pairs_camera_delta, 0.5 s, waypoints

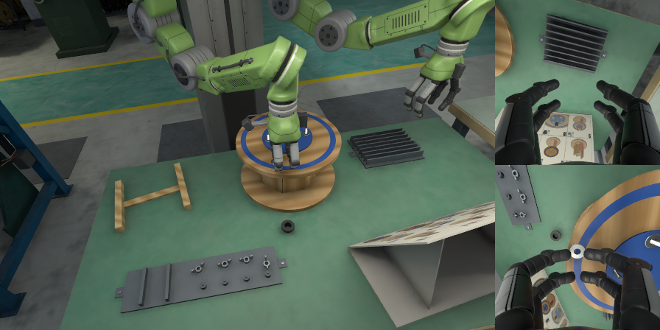R 90 -8 691, 10 73 68, -6 -67 74, 16, tips 18 -16 131, 18 16 131, -18 11 129, -18 -11 129. L 493 -162 763, 8 72 69, 94 -29 19, 55, tips 18 36 147, 18 -36 147, -18 -36 147, -18 36 147. Base. Camera 660, -9 -72 -68

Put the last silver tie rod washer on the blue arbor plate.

R: position x=+57 y=-60 z=+39 rotation rx=+0.4 ry=-0.5 rz=-0.2 grip=-14 thumb thumb_x=+0 thumb_y=+2 thumb_z=-1 index index_x=+0 index_y=-3 index_z=-2 middle middle_x=+0 middle_y=+2 middle_z=+1 ring ring_x=+0 ring_y=-2 ring_z=+1 | L: position x=+0 y=+0 z=+0 grip=+1 thumb thumb_x=+0 thumb_y=+0 thumb_z=+0 middle middle_x=+0 middle_y=+0 middle_z=+0 ring ring_x=+0 ring_y=+0 ring_z=+0 | base forward=+0 left=+0 turn_left=+0.0
